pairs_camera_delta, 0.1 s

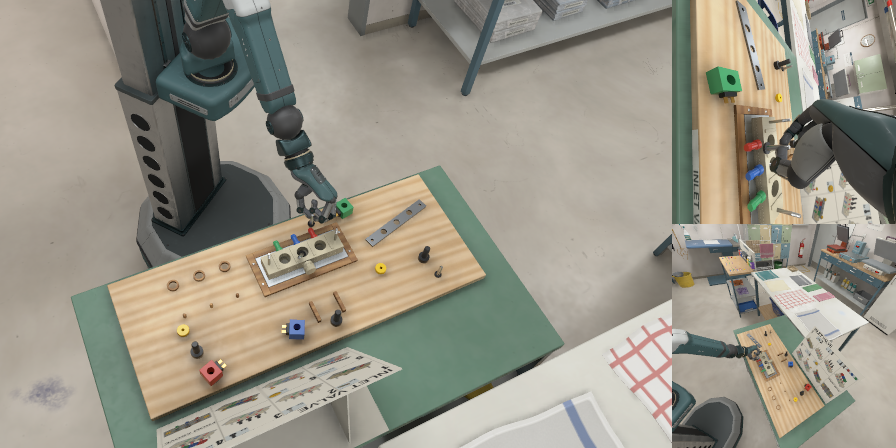R -54 -5 1389, -25 83 49, 89 40 -21, 0, tips 18 35 106, 19 53 108, 7 43 66. Base. Camera 1264, 8 -54 -84

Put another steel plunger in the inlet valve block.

position x=-28 y=+31 z=-29 rotation rx=-0.4 ry=+2.7 rz=+4.2 thumb thumb_x=+1 thumb_y=+2 thumb_z=-1 index index_x=+1 index_y=-2 index_z=-1 middle middle_x=+0 middle_y=+0 middle_z=+0
